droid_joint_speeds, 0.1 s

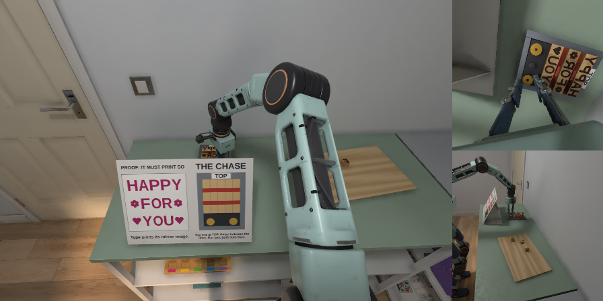R joints 3 60 26 77 -31 50 -85, 610 129 868, -1 -1 -100, 89 45 -1, 31. Torso joints 426. Base. Camera 1 132 1565, 71 -2 -71, -3 -100 0

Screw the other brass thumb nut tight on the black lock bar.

[0.27, 0.12, 0.41, 0.06, -0.43, 0.03, -1.80, 0.78, 0.000, 0.000, 0.000, 0.00]
